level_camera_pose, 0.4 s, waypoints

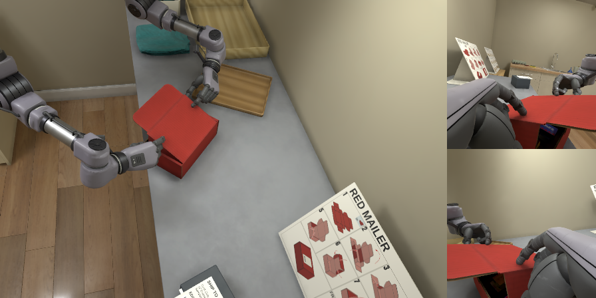R -121 873 646, 15 60 78, 96 -29 4, 36, tips 15 11 124, 24 81 126, 5 44 74, -11 40 66, -27 37 60. L -5 873 846, -59 61 -53, -46 29 84, 37, tips 15 -10 125, 24 -81 126, 5 -44 74, -11 -40 66, -27 -38 60. Base. Camera 986, 10 80 59, 99 -12 0
R470718411515560578596471504036t500500500i500500500m500500500r500500500l500500500 L499718462441561447454529584037t500500500i500500500m500500500r500500500l500500500 B500500500

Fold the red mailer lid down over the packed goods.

R468722412498564577600498504035i500498500 L497722463433564462452502588037t500500499
